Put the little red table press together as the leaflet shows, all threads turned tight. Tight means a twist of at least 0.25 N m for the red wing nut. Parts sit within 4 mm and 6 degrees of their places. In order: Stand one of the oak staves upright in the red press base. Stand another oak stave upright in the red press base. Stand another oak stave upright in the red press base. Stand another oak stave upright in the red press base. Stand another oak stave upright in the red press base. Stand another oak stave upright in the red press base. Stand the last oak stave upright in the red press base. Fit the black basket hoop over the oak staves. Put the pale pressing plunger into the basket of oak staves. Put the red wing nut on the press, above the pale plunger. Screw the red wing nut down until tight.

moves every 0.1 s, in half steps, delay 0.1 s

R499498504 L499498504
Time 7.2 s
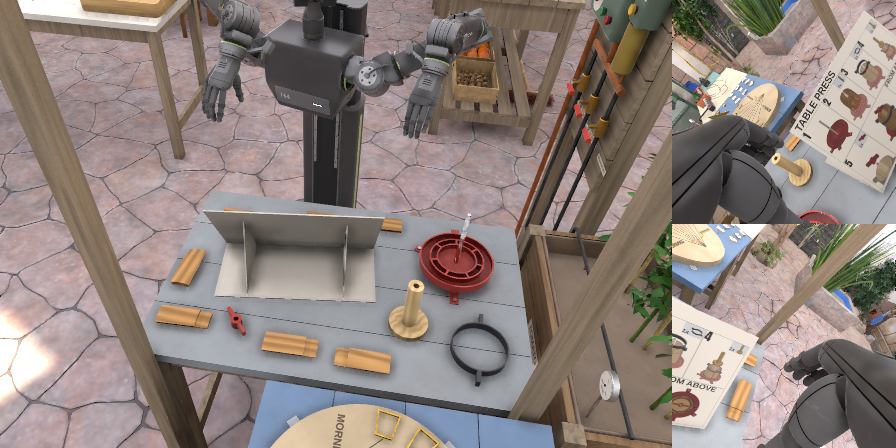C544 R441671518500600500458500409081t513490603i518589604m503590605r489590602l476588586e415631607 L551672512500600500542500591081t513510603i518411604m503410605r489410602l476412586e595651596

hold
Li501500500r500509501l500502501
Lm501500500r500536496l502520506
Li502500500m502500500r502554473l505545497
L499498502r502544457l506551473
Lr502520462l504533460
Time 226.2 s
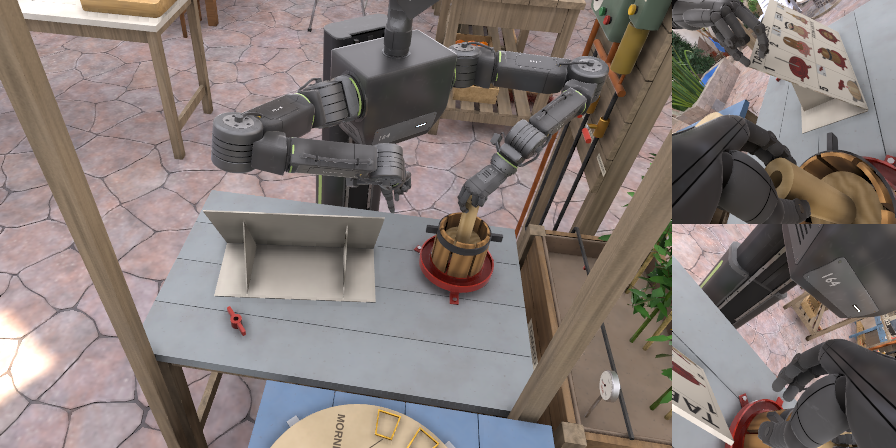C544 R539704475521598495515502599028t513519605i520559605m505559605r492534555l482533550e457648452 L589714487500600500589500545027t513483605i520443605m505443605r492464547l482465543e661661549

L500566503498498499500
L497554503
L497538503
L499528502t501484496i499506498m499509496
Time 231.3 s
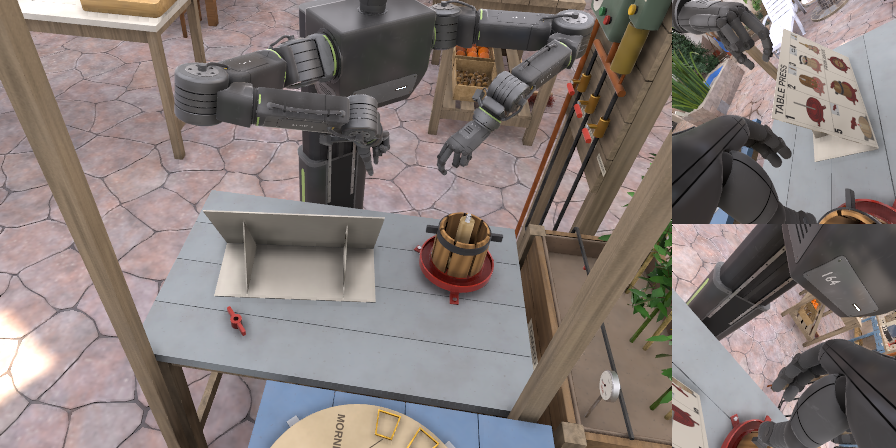C544 R526681480522597495514502599028t513519605i520559605m505559605r492534555l482533550e446625455 L576689492501600500588499547053t513494605i520429605m506429605r492466556l482467550e648636556

hold
hold
hold
hold
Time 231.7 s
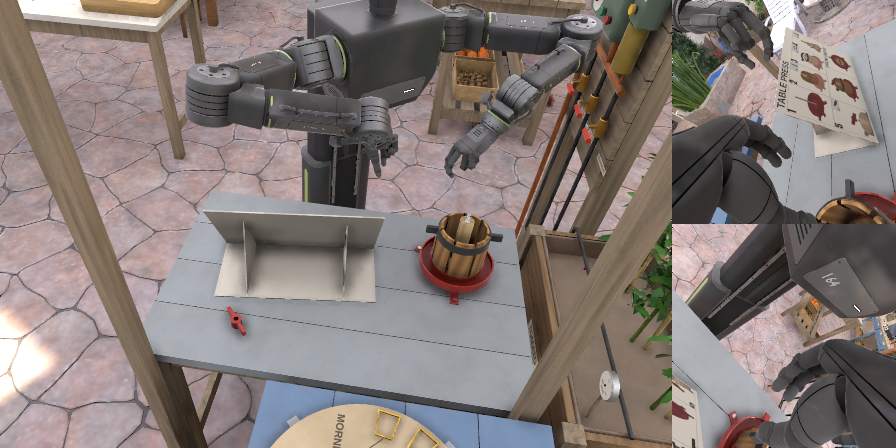C544 R529681479521598495514502599028t513519605i520559605m505559605r492534555l482533550e446625455 L579689492500600500588500547053t513494605i520429605m506429605r492466556l482467550e649636556

hold
hold
hold
R496498505
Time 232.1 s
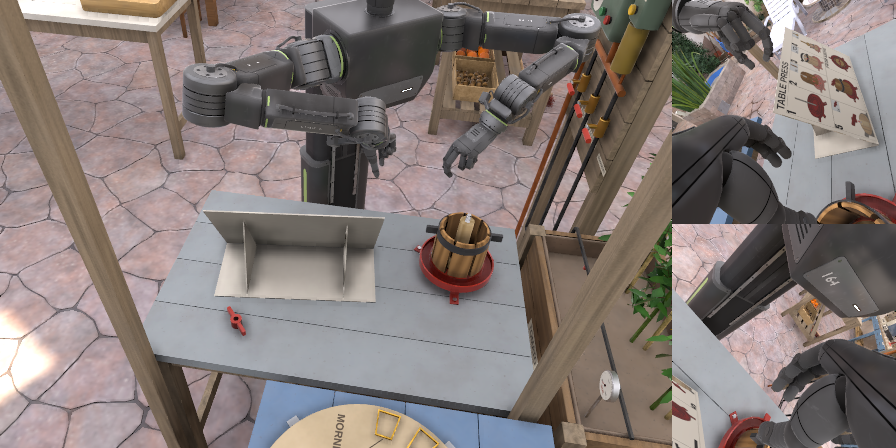C544 R528681479521598495514502599028t513519605i520559605m505559605r492534555l482533550e446625455 L578689492500600500588500547053t513494605i520429605m506429605r492466556l482467550e649636555

Rt500499500i500501500m500501500
R470504486506508499500t500494500i500507500m500507500
R432510463513520497500t500491500i500509500m500509500
R396516444518532497500
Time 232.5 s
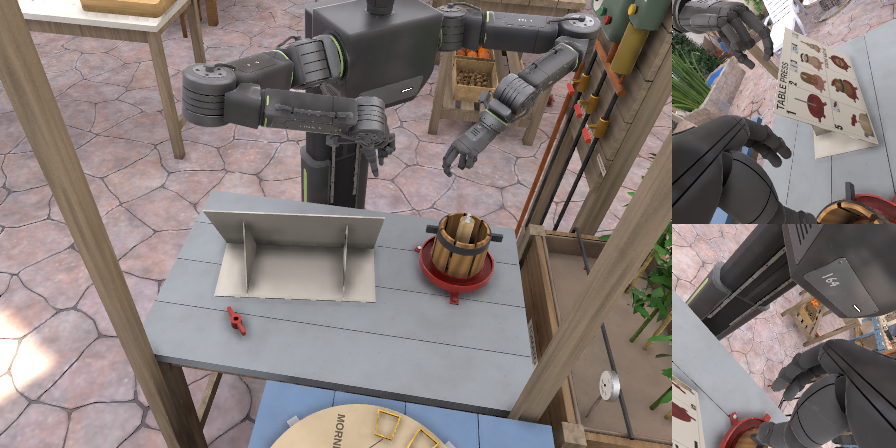C544 R527681479521598495514502599031t513517605i520561605m505561605r492534555l482533550e445626456 L578689492500600500588500547053t513494605i520429605m506429605r492466556l482467550e649636556

R377520439521536496500
R386522446518532497500
R412522459514526499500
R434520470510520500500
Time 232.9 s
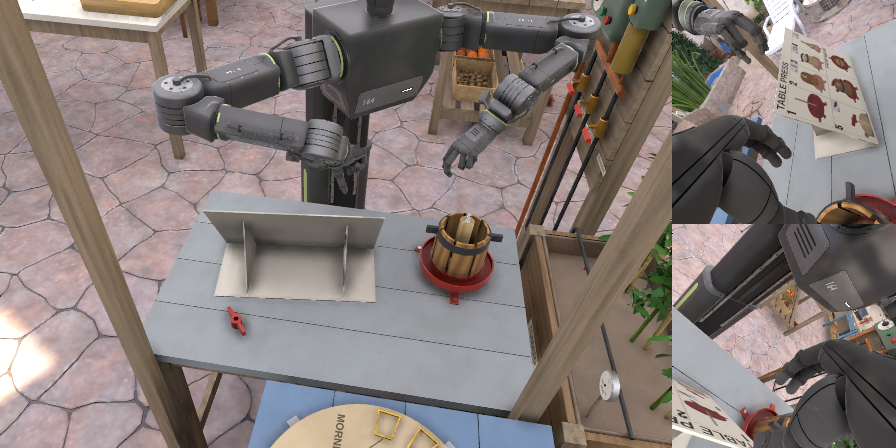C544 R512683470523597501530492595045t513510605i520568605m505568605r492534555l482533550e426640471 L578689492500600500588500547053t513494605i520429605m506429605r492466556l482467550e649636556

R446518471509516502500
R438526468509518502500
R421538461509522502500
R409554457509526505500e478466539 Le499500502
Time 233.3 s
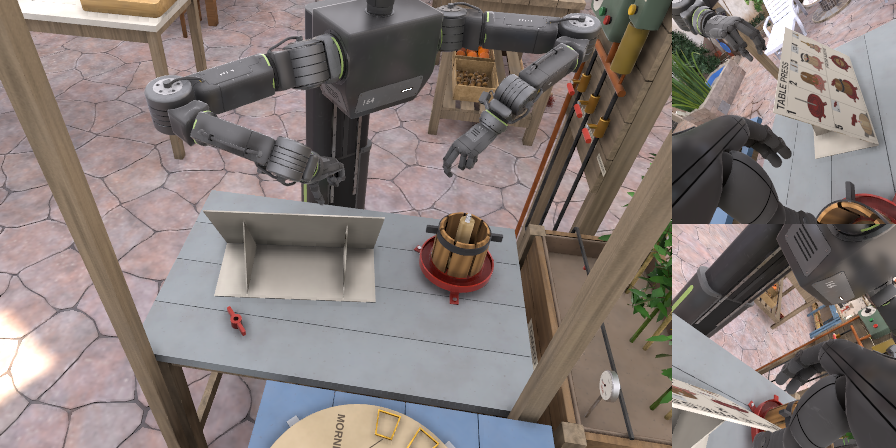C544 R501687464524597505541485590046t513510605i520568605m505568605r492534555l482533550e420645479 L578689492500600500588500547053t513494605i520429605m506429605r492466556l482467550e649636555

R406566454508526506500
R410578455505526509500
R416590457502524510500
R421598461501522511500
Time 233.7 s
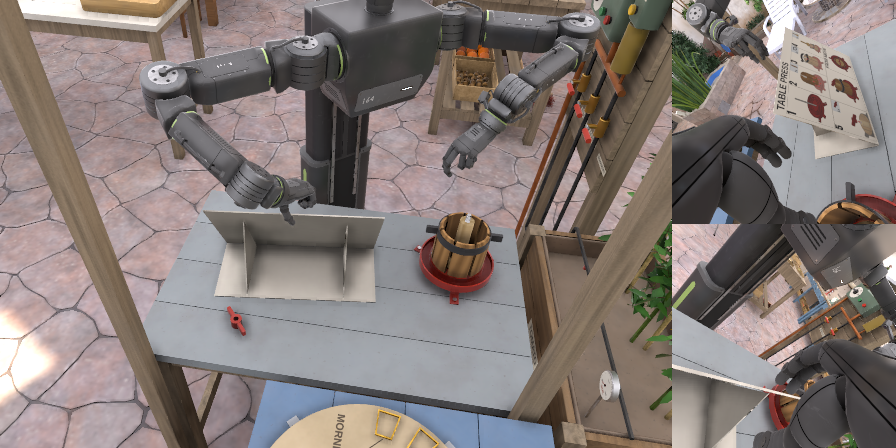C544 R484698455523597507556481581046t513510605i520568605m505568605r492534555l482533550e417641485 L578689492500600500588500547053t513494605i520429605m506429605r492466556l482467550e649636555

R427608463500520513500
R430614466496518515500
R431616467495518516500
R431618467495518516500
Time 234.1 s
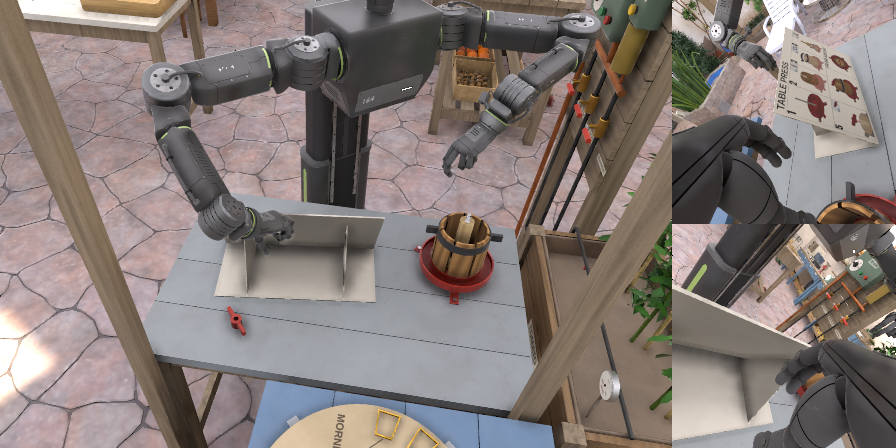C544 R471715448518598506566484573046t513510605i520568605m505568605r492534555l482533550e418641483 L578689492500600500588500547053t513494605i520429605m506429605r492466556l482467550e649636555

R434618467496518515500
R434618467496518515500
R434618467495516516500
R434618467496516517500
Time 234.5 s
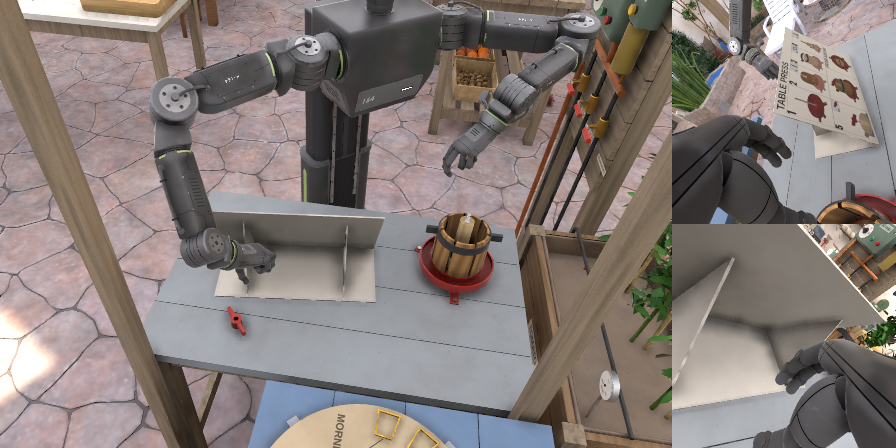C544 R460735442510599503575490566046t513510605i520568605m505568605r492534555l482533550e423645475 L578689492500600500588500547053t513494605i520429605m506429605r492466556l482467550e649636555

R433618466496516517500e554570449
R446598471496514515500e547572461
R467560483
R488524496
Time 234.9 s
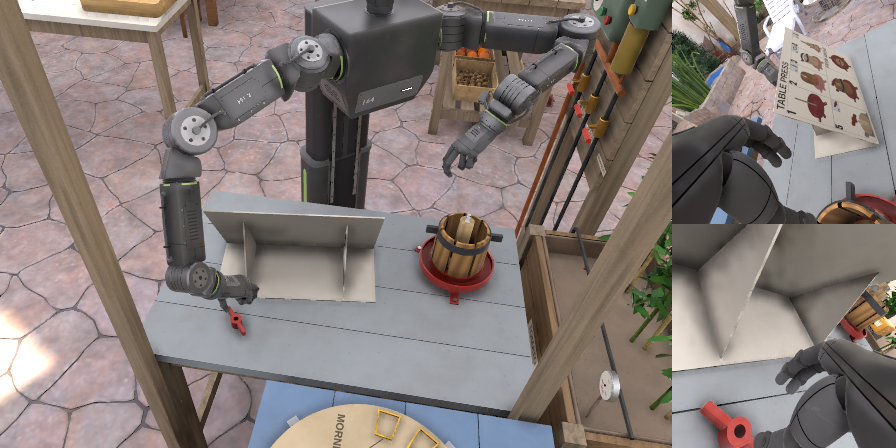C544 R448755436502600501581498559046t513510605i520568605m505568605r492534555l482533550e431655467 L578689492500600500588500547053t513494605i520429605m506429605r492466556l482467550e649636556

R499504502
hold
hold
hold
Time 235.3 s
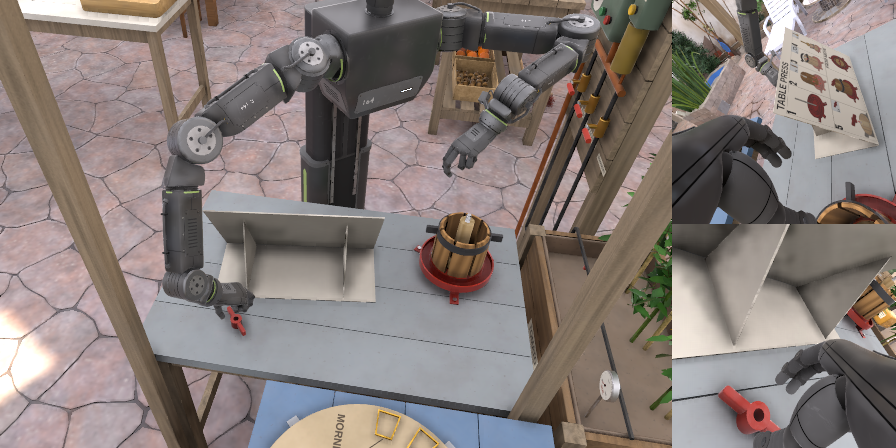C544 R447758435500600500582500558046t513510605i520568605m505568605r492534555l482533550e433658466 L578689492500600500588500547053t513494605i520429605m506429605r492466556l482467550e649636556

hold
R502498501
R504498501
hold
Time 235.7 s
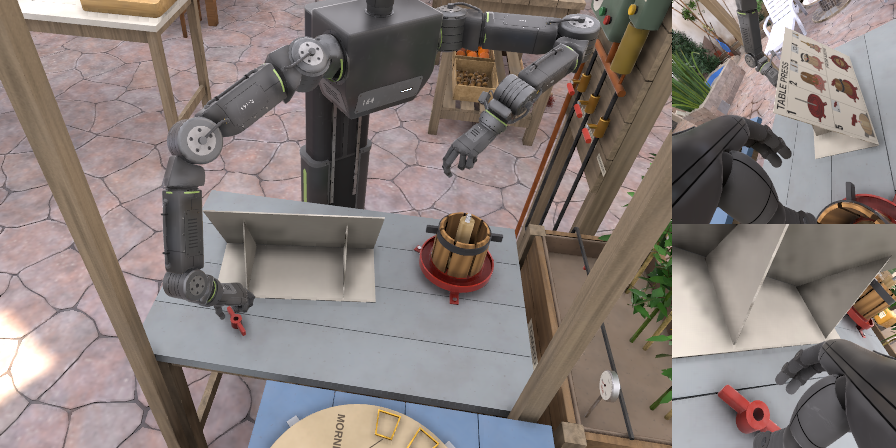C544 R447758435500600500582500558046t513510605i520568605m505568605r492534555l482533550e433658466 L578689492500600500588500547053t513494605i520429605m506429605r492466556l482467550e649636556

hold
hold
hold
R499520504500502500500
R499542504
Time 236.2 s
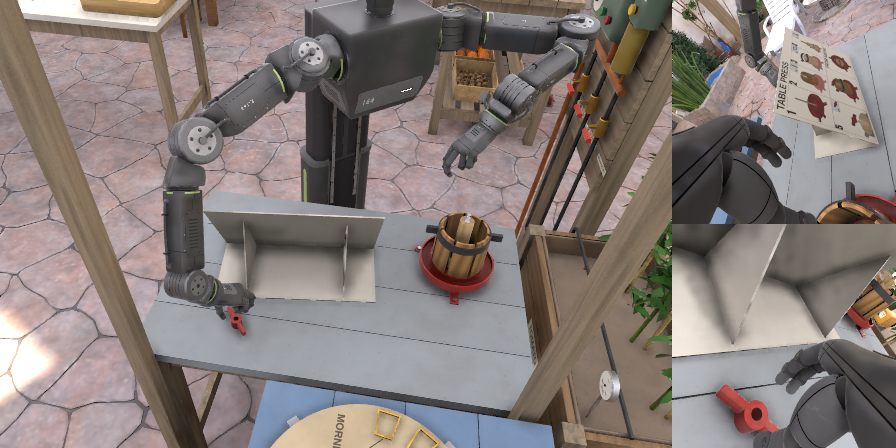C544 R447758435500600500582500558046t513510605i520568605m505568605r492534555l482533550e433658466 L578689492500600500588500547053t513494605i520429605m506429605r492466556l482467550e649636556

R499560507500502500500e528558497
R499560507500502500500
R499542507
R501522506
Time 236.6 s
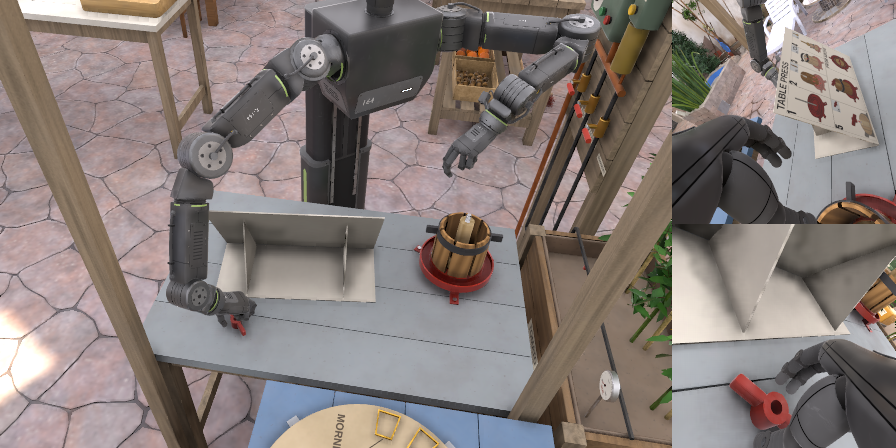C544 R447768436500600501582500557046t513510605i520568605m505568605r492534555l482533550e437666465 L578689492500600500588500547053t513494605i520429605m506429605r492466556l482467550e649636556

hold
Rt500504500i500497500m500498500
Rt500506500i500495500m500495500
Rt500506500i500495500
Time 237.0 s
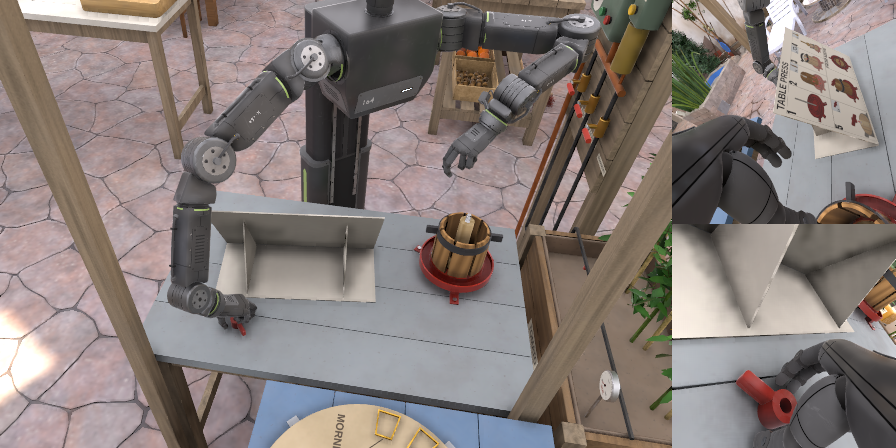C544 R447770436500600500583500556045t513511605i520568605m505568605r492534555l482533550e438669465 L578689492500600500588500547053t513494605i520429605m506429605r492466556l482467550e649636556

Rt500505500i500495500m500495500
Rt500504500i500495500m500496500
Rt500504500i500496500m500496500
Rt500504500i500496500m501496500
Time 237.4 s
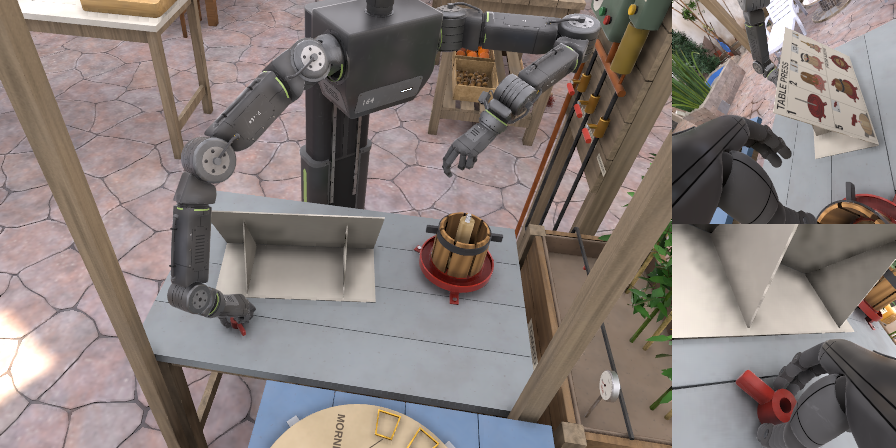C544 R447770436500600500583500556031t513518605i520560605m505561605r492534555l482533550e438669465 L578689492500600500588500547053t513494605i520429605m506429605r492466556l482467550e649636556

Rt500505500i500496500m501496500
Rt500505500i500496500m500496500
Rt500500499i500496500m500495500
R500498503i500495500m499500500
Rt500507498i499499499m500499499
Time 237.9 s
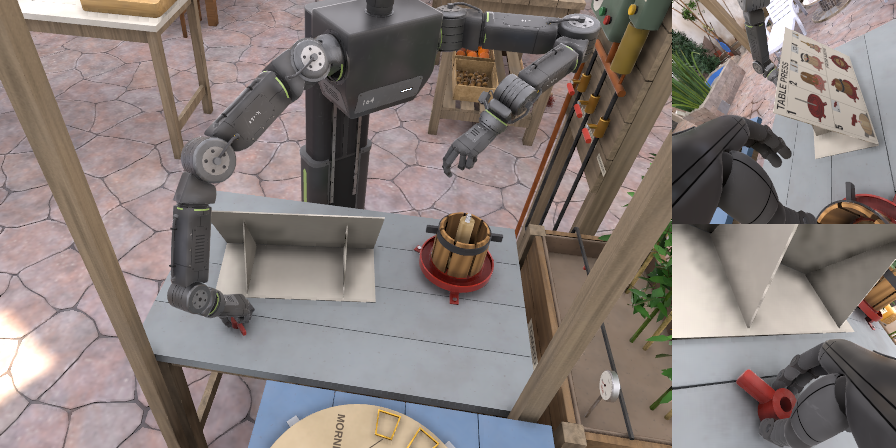C544 R447770436500600500583500556023t513521605i520556605m505557605r492534555l482533550e438669465 L578689492500600500588500547053t513494605i520429605m506429605r492466556l482467550e649636556

Rt501516496i499497499m500496498r500500498l500501498
Rt502521495i499495498m500493497l501500498
Rt501514497i499495499m500493498r500500497l501500498
Rt501512497i499494499l501501498
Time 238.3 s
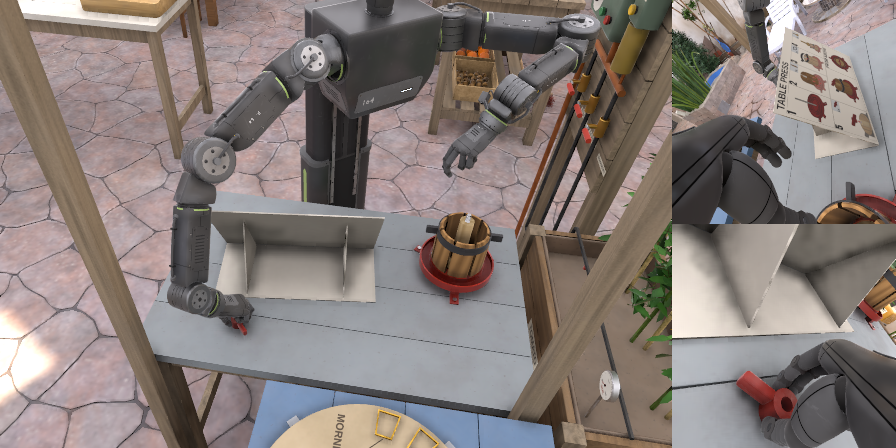C544 R447770436500600500583500556020t513523604i520555605m505557605r492534554l482533549e438669465 L578689492500600500588500547053t513494605i520429605m506429605r492466556l482467550e649636556

Rr500500498l501500498
Ri499494498r500500498l500500498
hold
Rr500500498l500500498
hold
R500482503r500500498l500501498 L514490511
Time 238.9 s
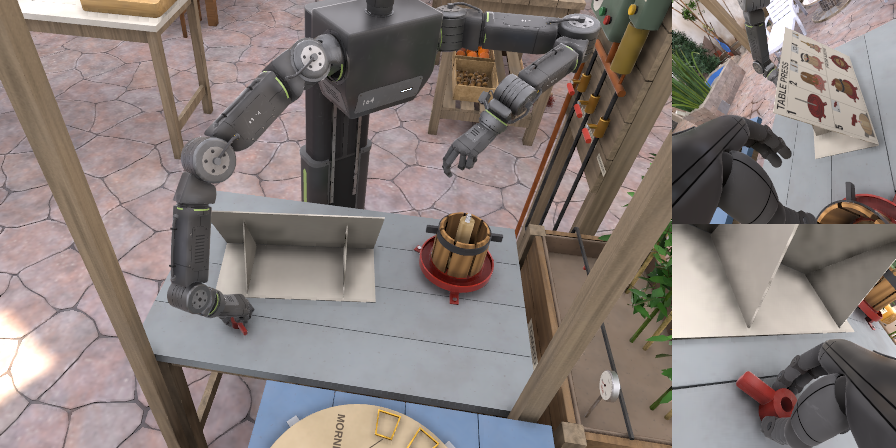C544 R447770436500600500583500556020t513524604i520555605m505557605r492534550l482533545e438669465 L578689492500600500588500547053t513494605i520429605m506429605r492466556l482467550e649636556

R503458503 L538470526
R507428504500498500500e454442522 L561452539
R518408510500496500500r499501499l500501499 L573442549
R528392513500492500500t501513496m499492497 L576440552
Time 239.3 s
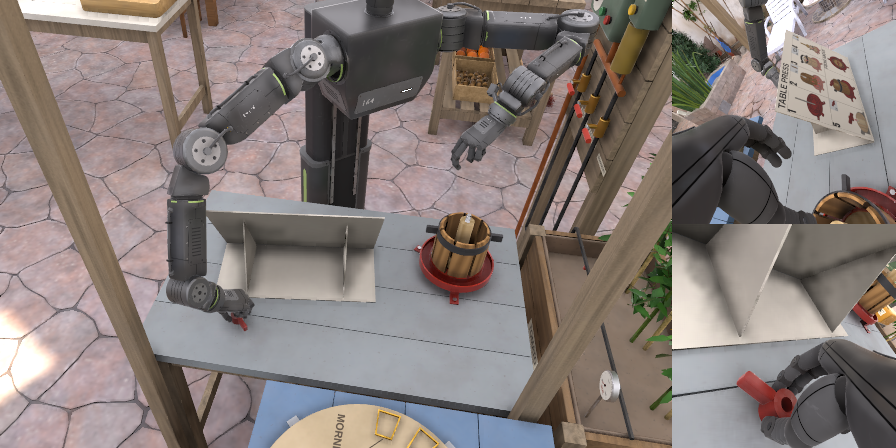C544 R447765436500600500582500557020t513524604i520555605m505557605r492534549l482534544e435664466 L583686494500600500588500547053t513494605i520429605m506429605r492466556l482467550e650636562

R540384514500488500500t501515495i499493498m499491496 L576440552
R550378518500486500500t501517495i499492498m500490496r500501499 L576440549
R553376520500484500500t502518494m500490496 L577440548e498492581
R559378522501484498500r500501499 L564450542e495490563
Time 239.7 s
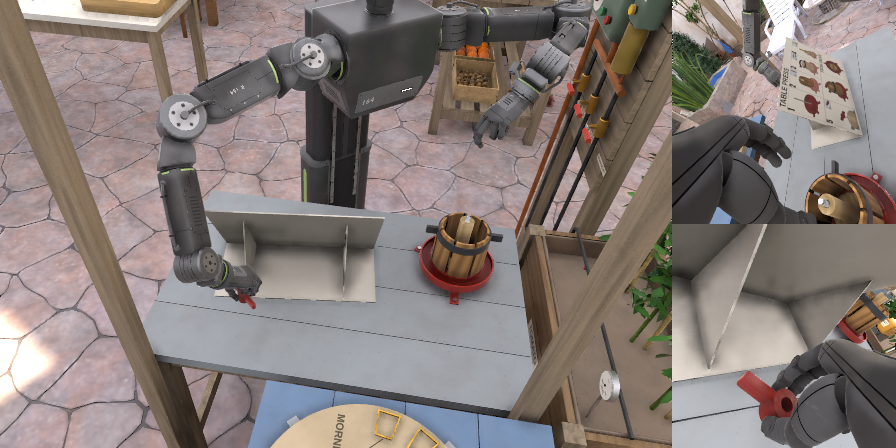C544 R454744438499600500578501562019t513524604i520555605m505557605r491535548l482535543e426650472 L597675503500600500588500547053t513494605i520429605m506429605r492466556l482467550e651635577

R562382525501482498500 L541468528
R571390527501480498500
R577398526501478498500
R584408530501476498500
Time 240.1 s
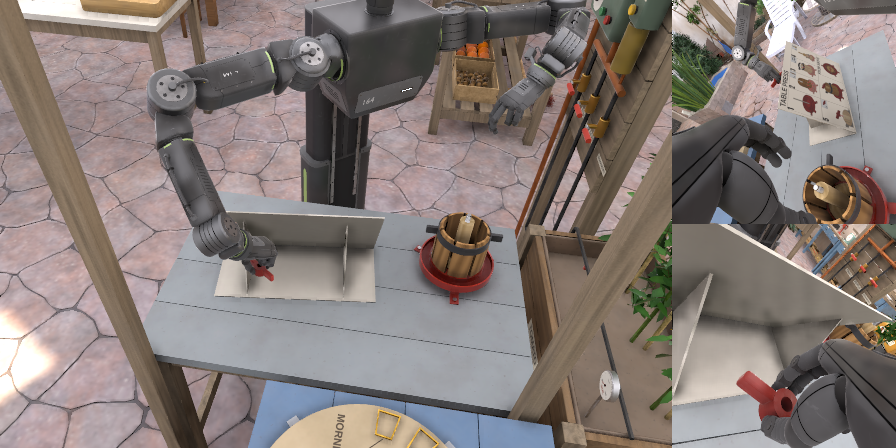C544 R463726442499600500572501569019t513524604i520555605m505557605r491536547l482535543e421642478 L603669508500600500588500547053t513494605i520429605m506429605r492466556l482467550e651634586

R590416532501474498500
R599426537501472498500
R606436540501470498500
R605448539501470498500
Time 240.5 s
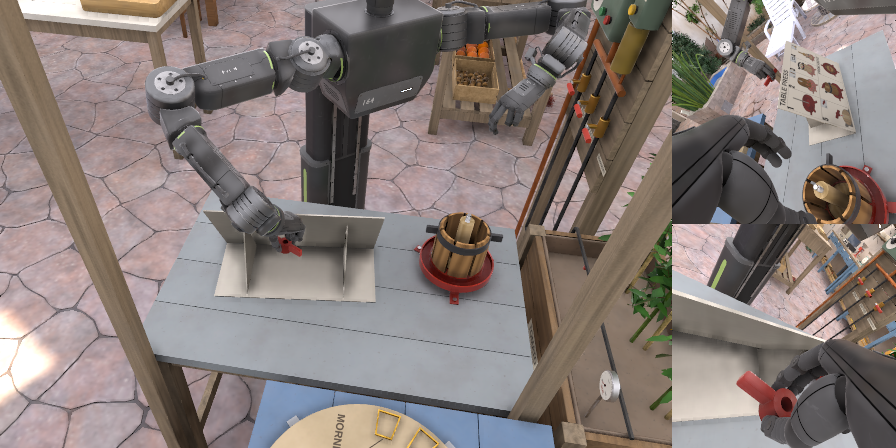C544 R480711448499600500560501580019t513524604i520555605m505557605r491536547l482535543e421640478 L603669508500600500588500547053t513494605i520429605m506429605r492466556l482467550e651634585

R597458536501472498500
R588468531501474498500t501517494e542518449 Le499500502
R590470532501474498500e550508442 Le499500502
R600466535500470500500e565500429
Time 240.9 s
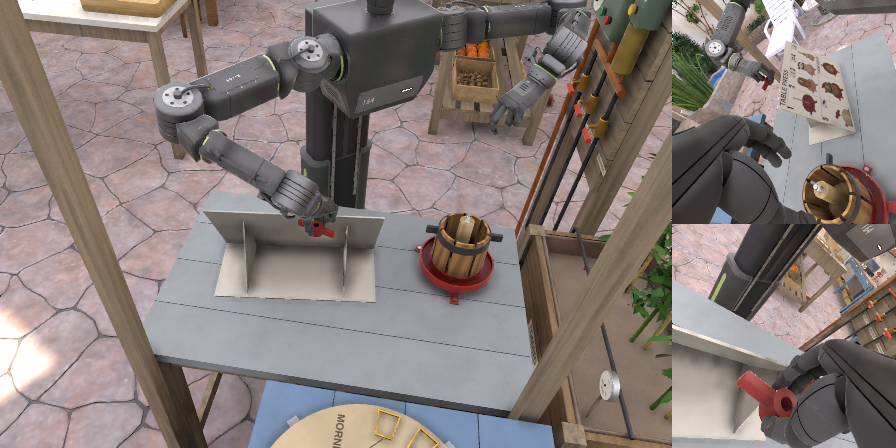C544 R496704453500600500546500589019t513524604i520555605m505557605r491536547l482535543e426645470 L604669508500600500588500547053t513494605i520429605m506429605r492466556l482467550e651634585

R614462541500468500500e583496420
R621458545500466500500e602490416
R625458545500464497500e614478417
R625458545500464497500e627460423 Le500502497
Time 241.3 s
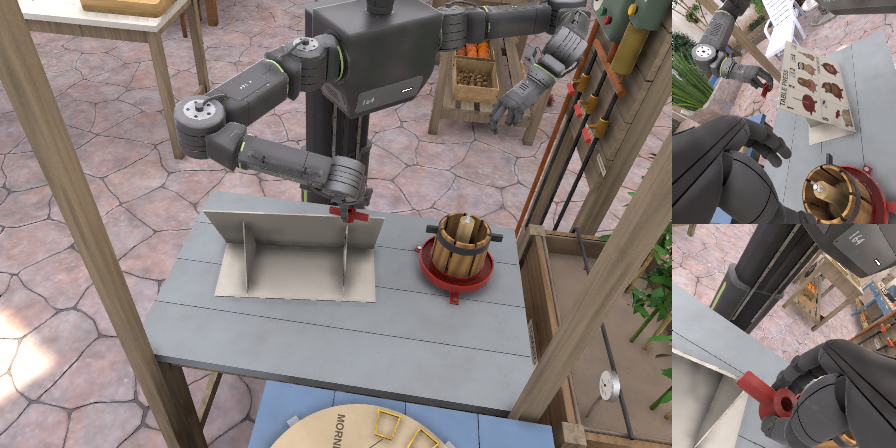C544 R515698460499600500528500596019t513524604i520555605m505557605r491536547l482535543e439645458 L604669508501600500588499547053t513494605i520429605m506429605r492466556l482467550e651634585

R624458547500464497500e640442433
R624458547500464500500e651428445
R623462546500464500500e658420461
R621466545501466498500e660428478
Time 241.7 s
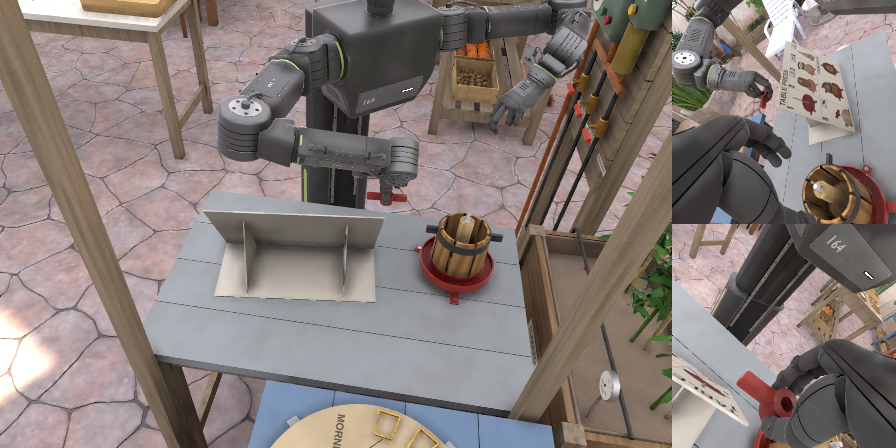C544 R533692467500600500510500600019t513524604i520555605m505557605r491536547l482535543e462636447 L604669508501600500588499547053t513494605i520429605m506429605r492466556l482467550e651634585

R620476543500466497500e657450491
R616488541500468497500e649478500
R609502540500468497500t500517495i499492497e645492509
R605518539501470498500e637500519
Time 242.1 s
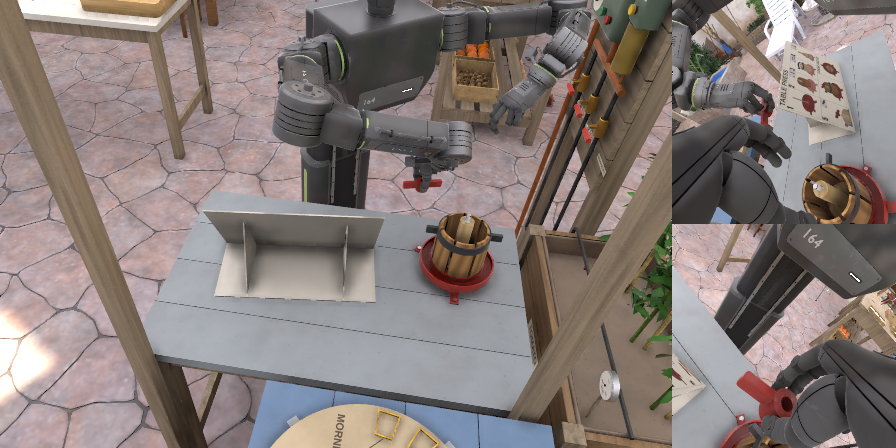C544 R556688475499600499488501599019t513524604i520555605m505557605r491536547l482535543e488626444 L604669508500600500588500547053t513494605i520429605m506429605r492466556l482467550e651634586

R599532537503472497500e632514525
R595548536503472497500e627530531
R590562532501474496500e614548534
R584578530500476497500e609560540
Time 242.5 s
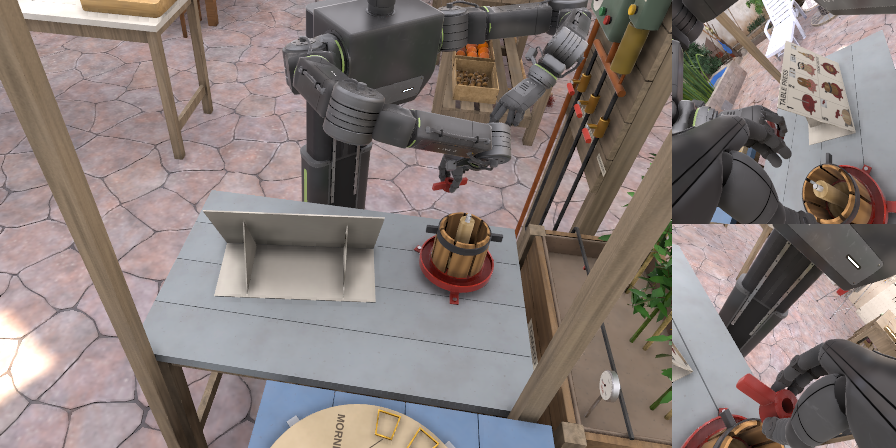C544 R573694481499600500471499596019t512524604i520554604m505556605r491536547l482535543e511627448 L604669508500600500588500547053t513494605i520429605m506429605r492466556l482467550e651634586

R580590529500476497500e606572547
R575602528500478497500e604576556
R562592525500482497500t503518495i499493498e588568556
R539560516500488497500e555544540
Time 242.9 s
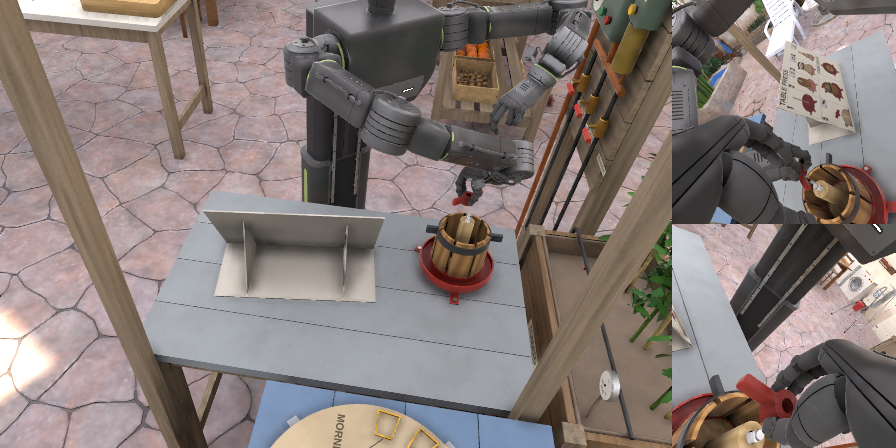C544 R587709485499600500458500591019t512524604i520554604m505556605r491536547l482535543e529638456 L604669508500600500588500547053t513494605i520429605m506429605r492466556l482467550e651634586

hold
R500506503
hold
hold
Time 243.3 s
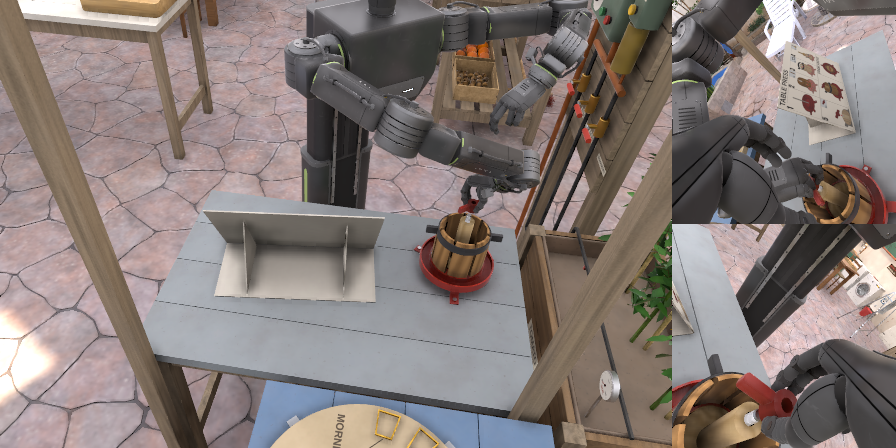C544 R590714487500600500455500589019t512524605i520554605m505556605r491536547l482535543e535643461 L604669508500600500588500547053t513494605i520429605m506429605r492466556l482467550e651634585

hold
hold
R496500502 L497498500
hold
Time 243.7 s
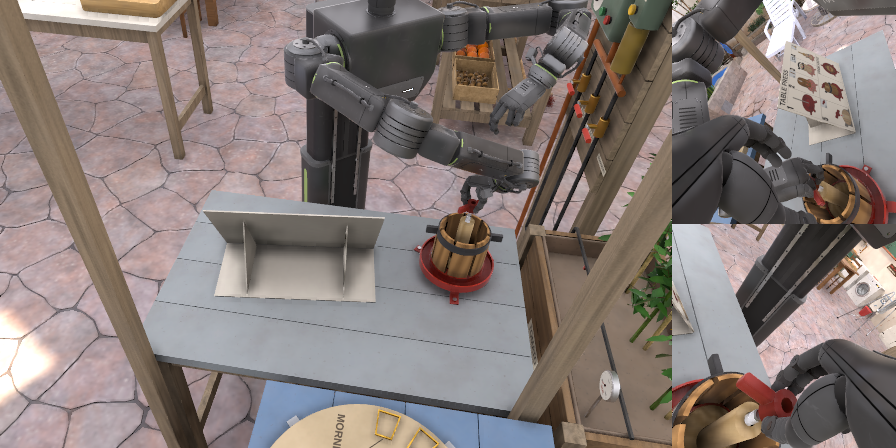C544 R590714487500600500455500589019t513524605i520554605m505556605r491536547l482535543e535643461 L604670508500600500588500547053t513494605i520429605m506429605r492466556l482467550e651634585

hold
R494498501
hold
hold
hold
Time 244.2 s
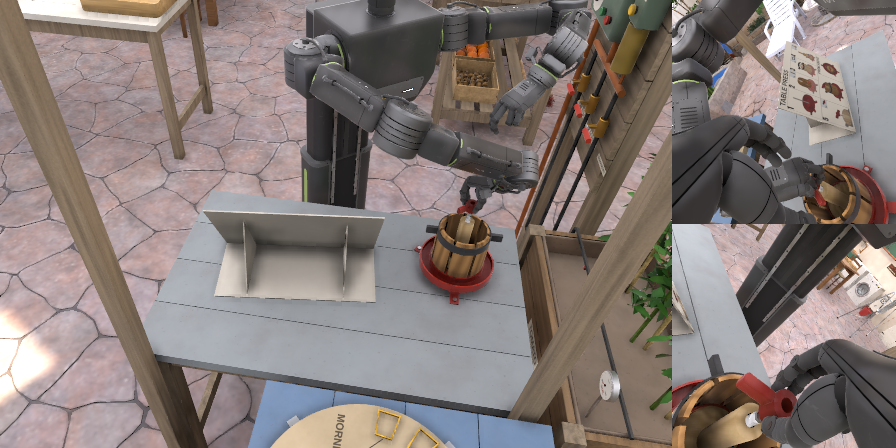C544 R590715487500600500455500589019t513524605i520554605m505556605r491536547l482535543e535643461 L604669508500600500588500547053t513494605i520429605m506429605r492466556l482467550e651634585

R494504498499510494500
R494510495498516490500
R494516495496516492500
R494520498
R494522501
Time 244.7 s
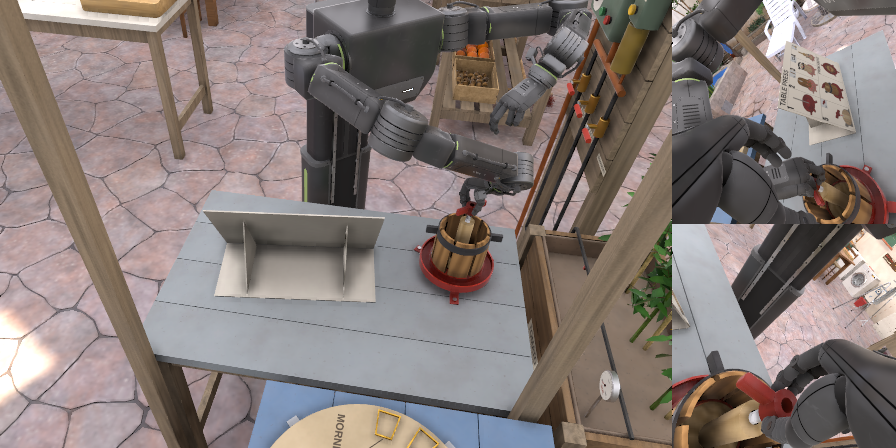C544 R590716486503600499460502592019t513524605i520554605m505556605r491536547l482535543e532643458 L604669508500600500588500547053t513494605i520429605m506429605r492466556l482467550e651634585

R496522502
R497516503
R497508500500500497500
hold
